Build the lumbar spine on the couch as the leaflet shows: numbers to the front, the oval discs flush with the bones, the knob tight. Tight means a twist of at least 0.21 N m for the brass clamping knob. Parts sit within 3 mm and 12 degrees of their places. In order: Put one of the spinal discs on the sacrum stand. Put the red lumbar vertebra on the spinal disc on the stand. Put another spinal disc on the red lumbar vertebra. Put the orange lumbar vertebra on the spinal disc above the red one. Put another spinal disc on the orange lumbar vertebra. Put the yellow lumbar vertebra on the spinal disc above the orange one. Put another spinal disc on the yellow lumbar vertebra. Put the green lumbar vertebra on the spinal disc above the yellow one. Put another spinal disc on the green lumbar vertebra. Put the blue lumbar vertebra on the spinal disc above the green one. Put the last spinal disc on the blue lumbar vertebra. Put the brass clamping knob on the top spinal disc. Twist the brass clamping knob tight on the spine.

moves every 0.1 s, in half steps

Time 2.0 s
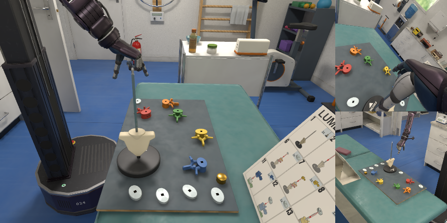C531 R475560406500600500597500526061t513489603i513589604m505537562r491534556l482533550e415462383

B549520492
B541517493
B530513494
B519508497
hold
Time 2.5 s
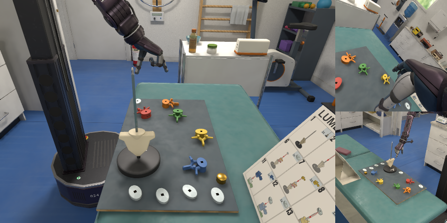C531 R489560416500600500597500524061t513489603i513589604m505537562r491534556l482533550e430462395

hold
R494498501t500501500i500499500 B500500500
R492502509502502500500t500512501i500489501
R492510523504504501500t500512501i500485501
R481530539508508501500t500514501i500485501
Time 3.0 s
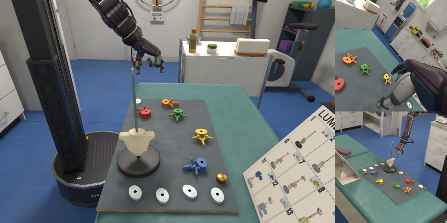C531 R486562418500600502598500522044t513500604i513576605m505537562r491534556l482533550e429463395

R468550555510508500500t500512500i500494500
R461564568511508498500t500506500i500495500
R460566572509508498500t500501500i500499500
R462568574508508499500t500509500i500490500r500500499l500500499
R464570577510508502500t500503500i500498500r501500500l500499500
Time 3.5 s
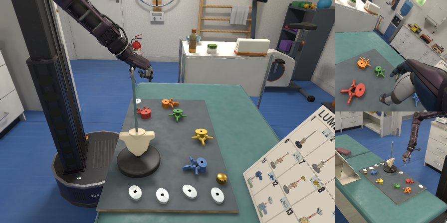C531 R477577433501599510599498515031t513509605i513569605m505537562r491534556l482533550e419483399

R466570575510508500500t500509499i500490499r500500499l500500499
R466570575510508500500t500498500i500503500r500500501l500500501
R468568575510510500500r499500500e466580555
R471568578512510502500e468576563
R475568581512512502500t500498500e467576571
